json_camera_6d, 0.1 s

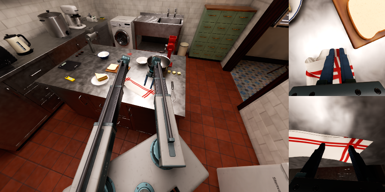R 33 -97 931, -28 85 45, 81 46 -36, 60. L -231 -214 1041, -29 43 86, 57 -64 51, 12. Camera 702, 0 -62 -78
{"right": {"position": [0.033, -0.097, 0.931], "rotation": [0.508, -0.266, 0.819, 0.815, 0.456, -0.357], "gripper": 0.060}, "left": {"position": [-0.231, -0.214, 1.041], "rotation": [-0.765, -0.641, 0.058, 0.574, -0.638, 0.513], "gripper": 0.012}}

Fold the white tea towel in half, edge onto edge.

{"right": {"position": [0.034, -0.097, 0.930], "rotation": [0.508, -0.266, 0.819, 0.815, 0.457, -0.357], "gripper": 0.060}, "left": {"position": [-0.219, -0.210, 1.025], "rotation": [-0.765, -0.641, -0.066, 0.515, -0.669, 0.535], "gripper": 0.034}}
